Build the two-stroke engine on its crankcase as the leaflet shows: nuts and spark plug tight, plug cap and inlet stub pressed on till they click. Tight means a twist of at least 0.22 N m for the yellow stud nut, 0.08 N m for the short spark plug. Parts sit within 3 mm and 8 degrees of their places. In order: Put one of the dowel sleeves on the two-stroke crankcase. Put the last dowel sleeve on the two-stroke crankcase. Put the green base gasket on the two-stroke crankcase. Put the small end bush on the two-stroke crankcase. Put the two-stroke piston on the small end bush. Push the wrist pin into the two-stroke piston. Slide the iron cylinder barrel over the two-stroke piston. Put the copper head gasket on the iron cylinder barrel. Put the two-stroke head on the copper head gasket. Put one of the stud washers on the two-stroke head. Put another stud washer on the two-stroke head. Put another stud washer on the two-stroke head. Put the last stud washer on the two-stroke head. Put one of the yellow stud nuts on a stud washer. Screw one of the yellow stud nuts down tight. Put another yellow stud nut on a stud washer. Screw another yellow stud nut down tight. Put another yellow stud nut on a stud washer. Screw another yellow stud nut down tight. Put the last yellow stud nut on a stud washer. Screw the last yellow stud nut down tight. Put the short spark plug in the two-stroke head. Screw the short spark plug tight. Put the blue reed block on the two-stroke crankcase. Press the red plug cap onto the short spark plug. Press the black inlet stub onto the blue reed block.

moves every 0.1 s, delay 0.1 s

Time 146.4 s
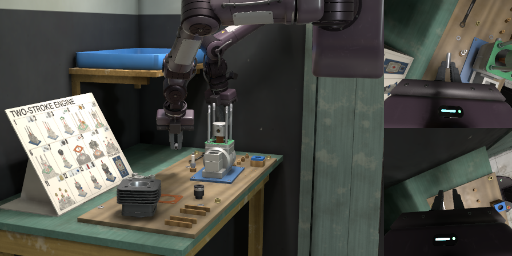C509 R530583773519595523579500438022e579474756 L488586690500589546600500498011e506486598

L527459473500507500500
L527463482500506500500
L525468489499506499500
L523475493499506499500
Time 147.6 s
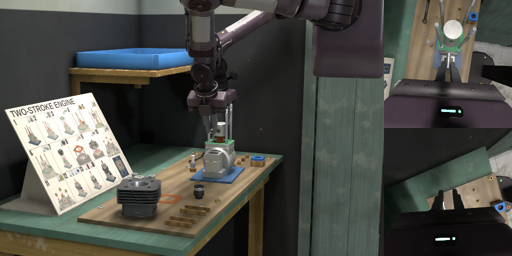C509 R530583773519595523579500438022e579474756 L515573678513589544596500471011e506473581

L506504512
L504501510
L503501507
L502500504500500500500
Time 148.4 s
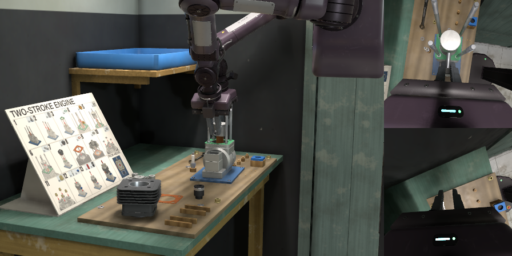C509 R530583773519595523579500438022e579474756 L517575684514589544596500470011e505475588

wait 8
L501499500
L502500503
L502500504
L502499504
hold
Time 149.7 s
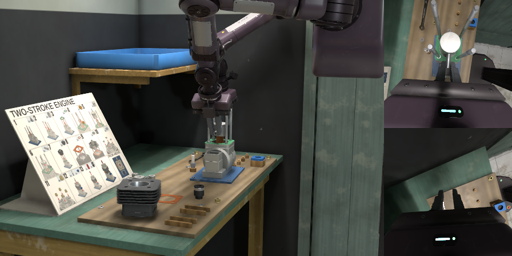C509 R530583773519595523579500438022e579474756 L518575685514589544596500470011e505476589

hold
hold
hold
hold
L502499502
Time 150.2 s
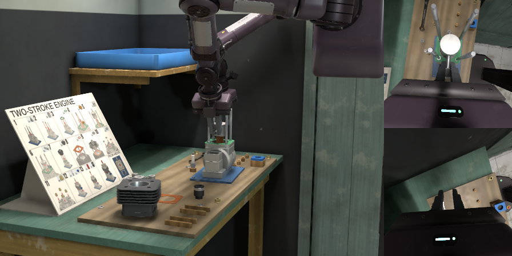C509 R530583773519595523579500438022e579474756 L518575686514589544596500470011e505476590

L503499505
L503500506
L503500505
L502499502
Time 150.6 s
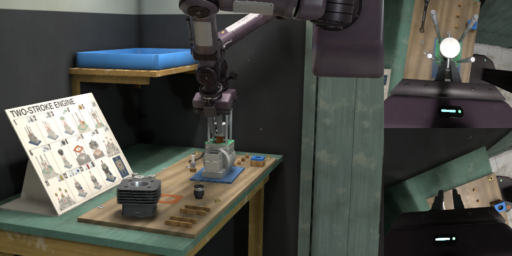C509 R530583773519595523579500438022e579474756 L519575688514589544596500470011e505476592

hold
hold
hold
hold
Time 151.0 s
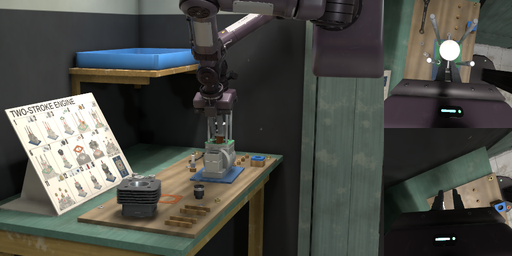C509 R530583773519595523579500438022e579474756 L519575689514589544596500470011e505476593

L501499500
L501499501499500500510
L501500501499500500506
hold
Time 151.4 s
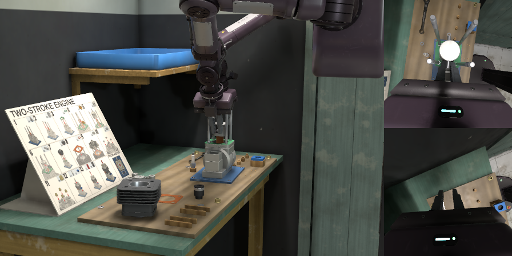C509 R530583773519595523579500438022e579474756 L519575690514589543596499470011e505476594

hold
L501499498
hold
hold
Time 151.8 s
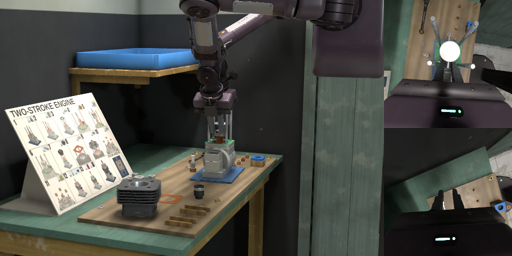C509 R530583773519595523579500438022e579474756 L519575690514589543596499470017e506476594

hold
hold
hold
L499499493
L497499487
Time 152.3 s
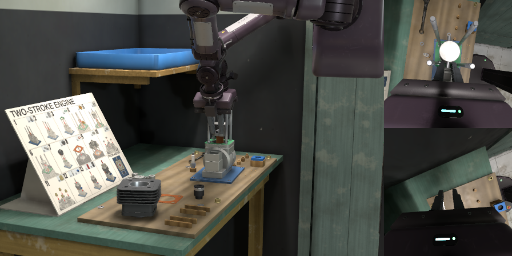C509 R530583773519595523579500438022e579474756 L519575690514589543596499470017e506476594

L496499484
L496499485
L498499491
hold
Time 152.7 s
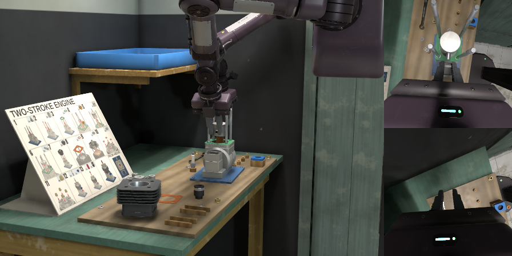C509 R530583773519595523579500438022e579474756 L517575684514589543596499470017e505475588

L501500499
L501500499500500500494
hold
L500499498501500500494
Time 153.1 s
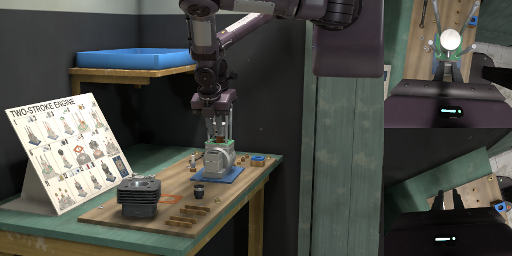C509 R530583773519596523579500438022e579474756 L517575684514589543596499470017e505475588

hold
L501499499500500500496
L501499499500500500497
hold
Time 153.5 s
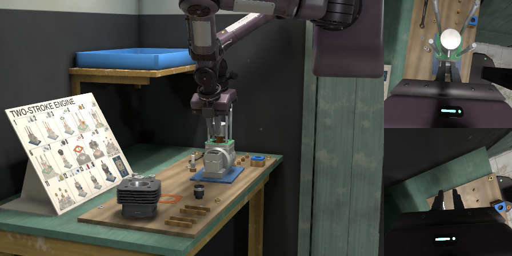C509 R530583773519595523579500438022e579474756 L517575683514589543595499470011e505476588

L501499499500500501497
L501500499500500501497
L501500498500500500500
L501499498
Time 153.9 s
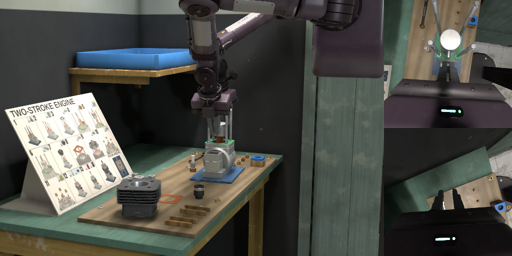C509 R530583773519595523579500438022e579474756 L517575684513589543595500470006e505475588

hold
hold
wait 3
L502500502
L503500506
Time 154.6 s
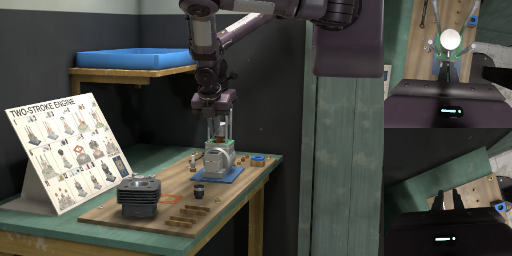C509 R530583773519595523579500438022e579474756 L517575684513589543596500470004e505475588

L503499507
L503499507
L503499507
L503499506
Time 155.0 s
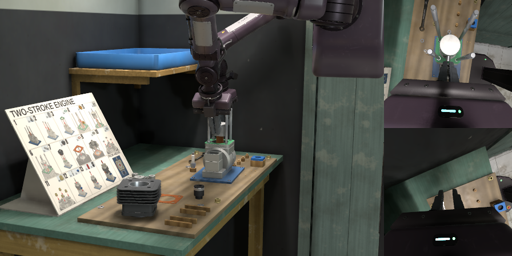C509 R530583773519595523579500438022e579474756 L518575687513589543596500470004e505476591

L503499506
L503500506
hold
L502499500
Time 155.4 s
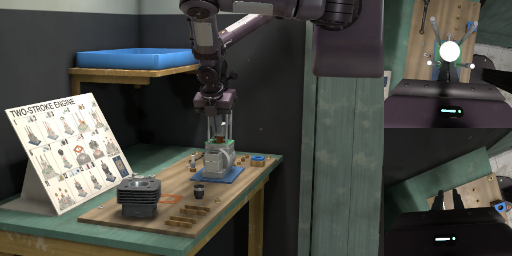C509 R530583773519595523579500438022e579474756 L519575690513589543596500470004e506477594

hold
hold
hold
L501499500
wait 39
L498496489
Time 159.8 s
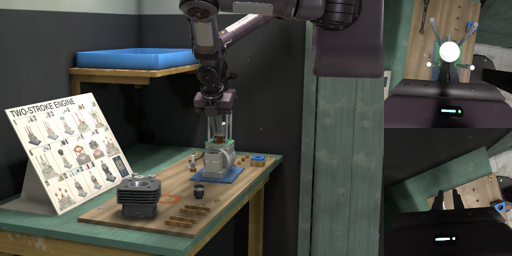C509 R530583773519595523579500438022e579474756 L519575690513589543596500471004e506477594

L493494477500500500508
L486497464498499501500
L479500455496498501524e501489470
L473503449494497501500e503489472
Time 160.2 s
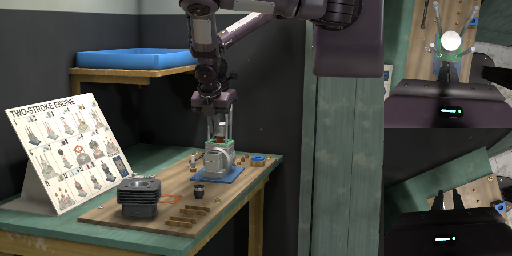C509 R530583773519596523579500438022e579474756 L516574682512590542596500471004e505474586

L470505447492496502538e504490474
L470506446492496502500
L469505445492496502540
L470505446491496502535e506505472
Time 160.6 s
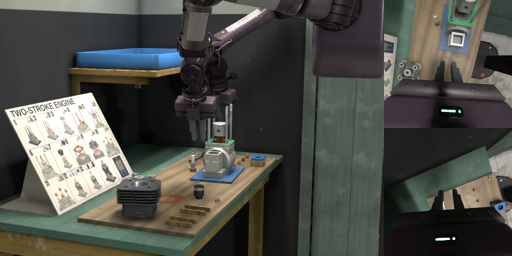C509 R530583773519595523579500438022e579474756 L505576662509594534597500476015e507470572

L469505445491496502536e506510475
L469506445491496502500e506510477
L470506446491496502522e506506481
L470506445491496501500e505503487
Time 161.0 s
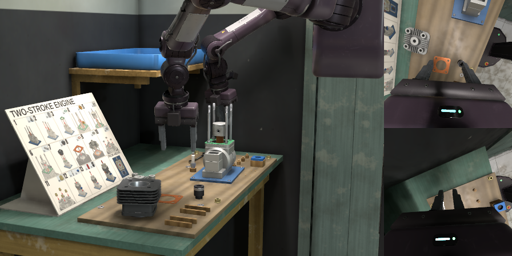C509 R530583773519595523579500438022e579474756 L489578634504598521598500483073e511472560

L470505447491496501514e504507489
L472504450492496502500e504507490
L475505453493496501508
L478503461494497501500e500505499
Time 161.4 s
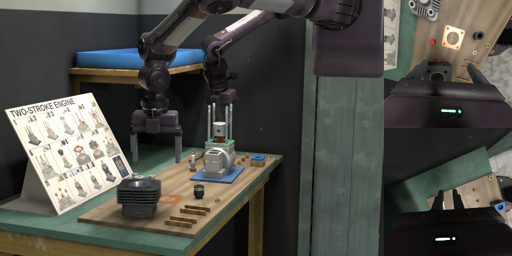C509 R530583773519595523579500438022e579474756 L475581611501600508599500489101e514475553

L483504469494498501500e499508500
L491508480
L496512491498499500500
L499512497
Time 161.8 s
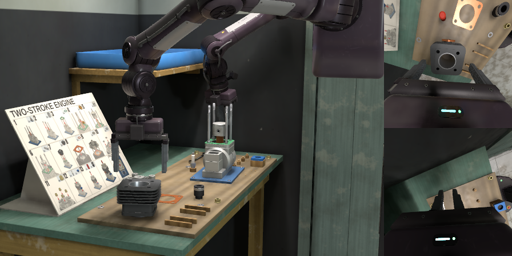C509 R530583772519595523579500438022e579474756 L467584597500600501600500492109e514477551

L501510499
L501505500
L502502500
hold
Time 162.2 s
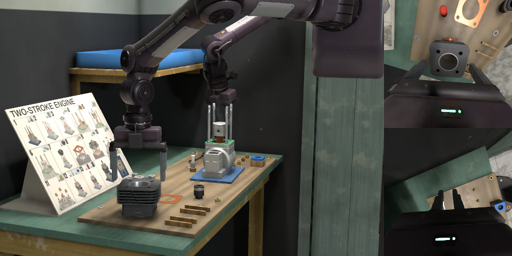C509 R530583772519595523579500438022e579474756 L467589596500600500600500493109e513479553

hold
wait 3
L501499502
hold
hold
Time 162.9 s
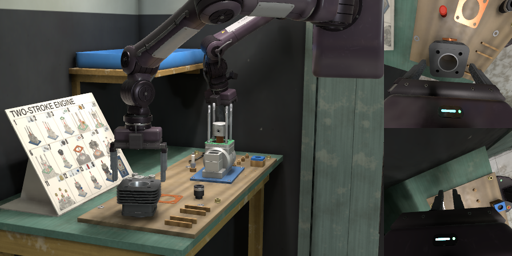C509 R530583772519595523579500438022e579474756 L467589596500600500600500493109e513479553

hold
L501506500
L501512500
L501513500500500501500
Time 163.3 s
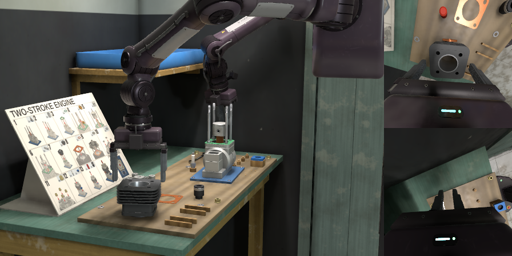C509 R530583772519595523579500438022e579474756 L467590597500600500600500493109e513480553

L501512500
L502509500
L502506500
hold
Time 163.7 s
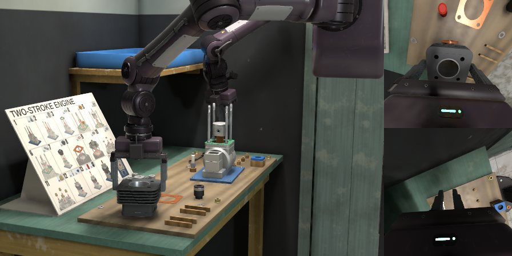C509 R530583772519595523579500438022e579474756 L467596597500600500600500493109e512483555

hold
L501499499500500500479
hold
hold
hold
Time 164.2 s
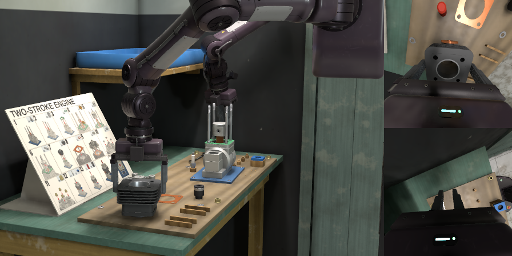C509 R530583772519595523579500438022e579474756 L467596597500600500600500493109e512483555

hold
L501499500
hold
hold
hold
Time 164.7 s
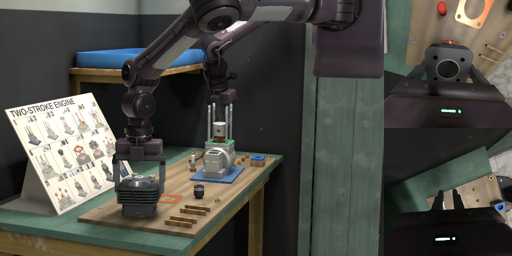C509 R530583772519595523579500438022e579474756 L467596597500600500600500493100e512483555

hold
hold
hold
hold
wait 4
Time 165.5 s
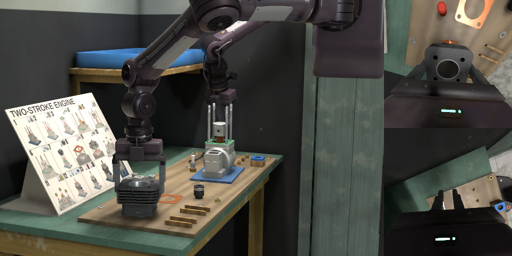C509 R530583772519595523579500438022e579474756 L467596597500600500600500493100e512483555

hold
L501498500
L501490500
L502480501
L503471507501498501500
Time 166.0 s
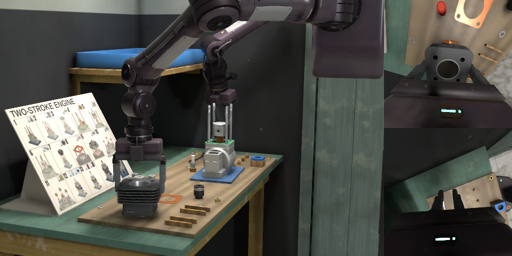C509 R530583772519595523579500438022e579474756 L467595596500600499600500493100e512483555

L508465515501495501500
L516464526500490500500
L521464537500486500500
L524464543500484500500
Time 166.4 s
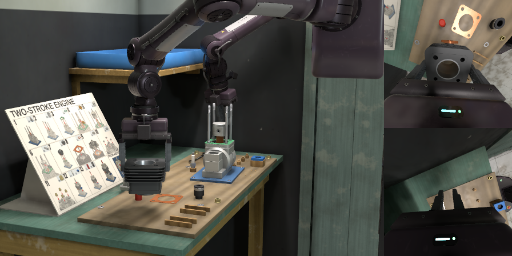C509 R530582772519595523579500438022e579474756 L472583605500600500600500505100e513478553

L524463545500483500500
L525462545500482500500e491487525
L525461545500482501500e491480531
L526462545500483501500e493472535
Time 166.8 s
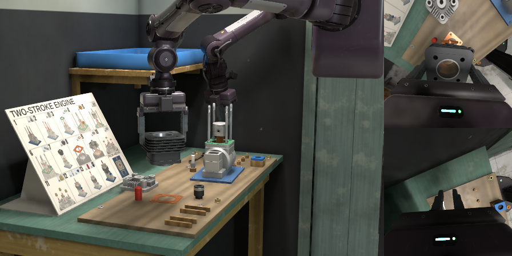C509 R530583772519595523579500438022e579474756 L482568624500600500595500532100e511474559

L526462545500483500500e496467538
L525462544500483500500e499469538
L525462544501483500500e502470539
L526463543501482500500e505472540
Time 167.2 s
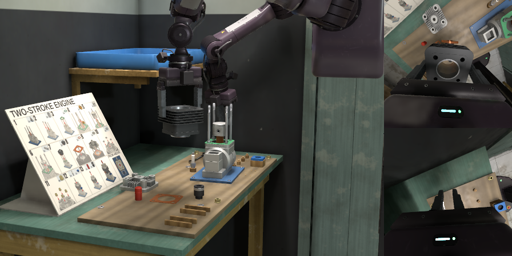C509 R530583773519595523579500438022e579474756 L493553645500600499583500556100e509461574

L525464544500482501500e508474542
L526467546500482501500e512475545
L527472548501482500500e513481546
L529479549501482500500e513489548
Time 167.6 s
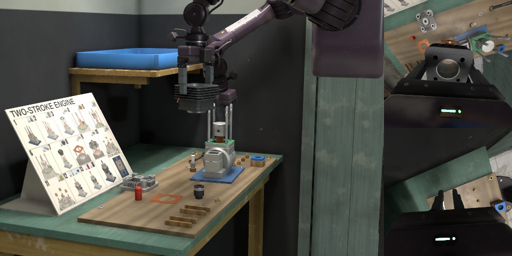C509 R530583773519595523579500438022e579474756 L504540665500600499564501577100e512449592

L529485549500482500500e517492550
L527490546500484500500e517498548
L524494541501486501500e515505542
L520495532501488500500e513507534
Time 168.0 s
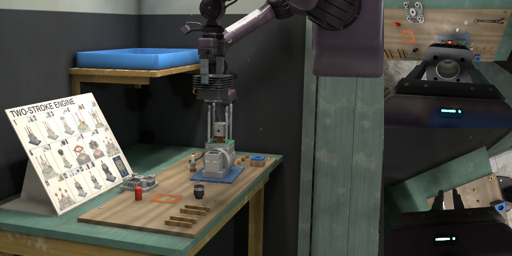C509 R530583773519596523579500438022e579474756 L516536688500600499541501591100e519446613

L515496523501491500500e512505526
L508500513501495500500e508505518
L504505504500498500500e503508512
L502505499500499500500e501506507
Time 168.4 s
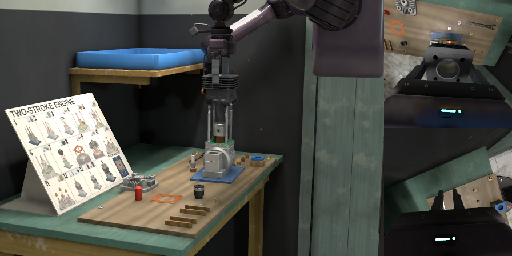C509 R530583773519596523579500438022e579474756 L522538697500600499530500595100e523449624

L501503498e501503504
L501500498e501503504
L501498498e501502504
Le502500503
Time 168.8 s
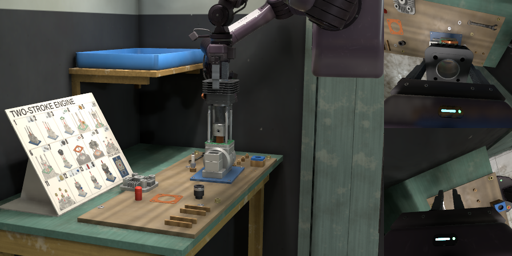C509 R530583773519595523579500438022e579474756 L521541698500600499530500595100e523451625

hold
hold
hold
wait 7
L502494496
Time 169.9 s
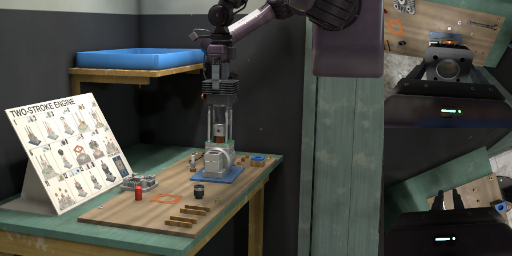C509 R530583773519595523579500438022e579474756 L521542698500600499530500595100e523451625

hold
hold
hold
hold
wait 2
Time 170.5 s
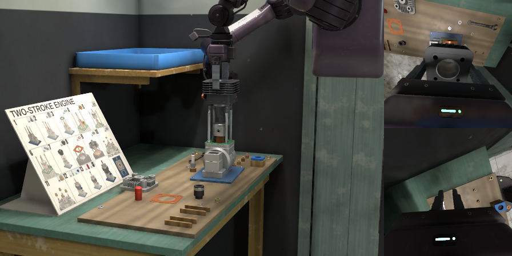C509 R530583773519595523579500438022e579474756 L522542697500600499530500595100e523451625

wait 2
L500497498
L499499498501499500500
L500501498
L501501498
hold
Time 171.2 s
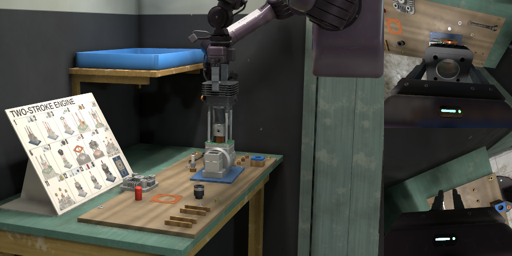C509 R530583773519595523579500438022e579474756 L521543697500600500529500596100e522452624

hold
hold
hold
L501505498
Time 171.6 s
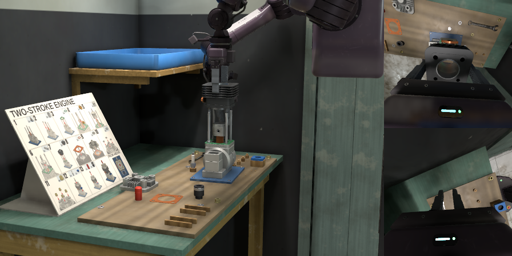C509 R530583773519595523579500438022e579474756 L521544697500600500529500596100e522453624

L501516498
L501520498
L501517498
L501511498
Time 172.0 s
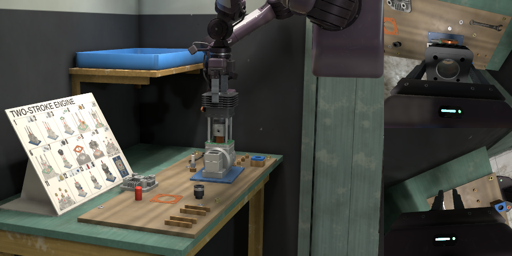C509 R530583773519595523579500438022e579474756 L521553697500600500529500596100e521457626

L502504498
L502498499
L501496498
L501495498
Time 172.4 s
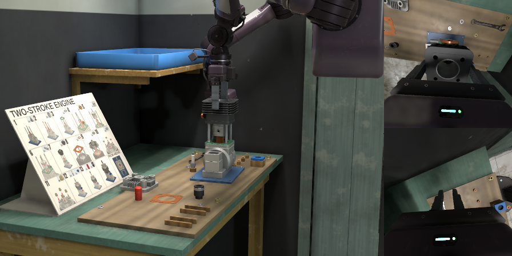C509 R530583773519595523579500438022e579474756 L521557697500600500529500596100e520460627

hold
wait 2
L501503498
L501512498
L501517498
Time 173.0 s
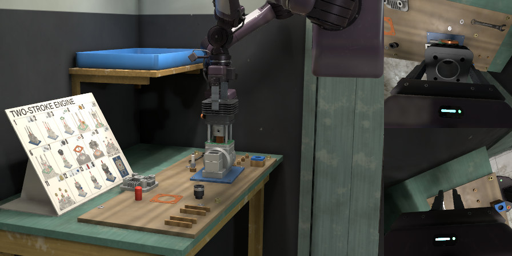C509 R530583773519595523579500438022e579474756 L521558697500600500529500596100e520461627

L501516498
L501514498e503510509
L501511498e502508506
L501506498e501507504
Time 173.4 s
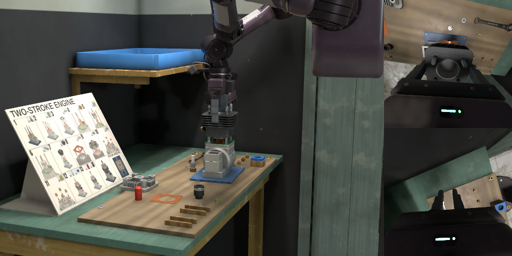C509 R530583773519595523579500438022e579474756 L521568697500600500529500596100e520466629

L502503498e502505505
Le503502504
L501495498
hold
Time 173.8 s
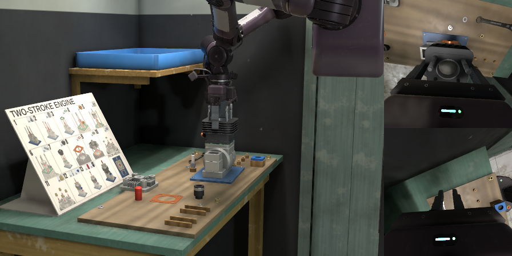C509 R530583773519595523579500438022e579474756 L521572697500600500529500596100e520468630

hold
L501496498
L501497498
L501497498
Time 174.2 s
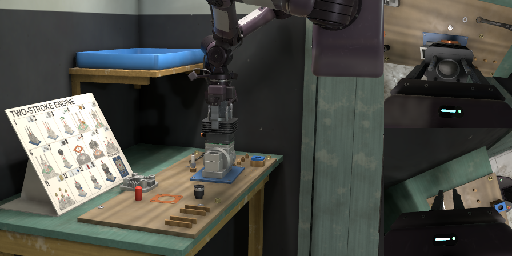C509 R530583773519595523579500438022e579474756 L521572697500600500529500596100e520468629

hold
hold
L501501498501500501510
hold
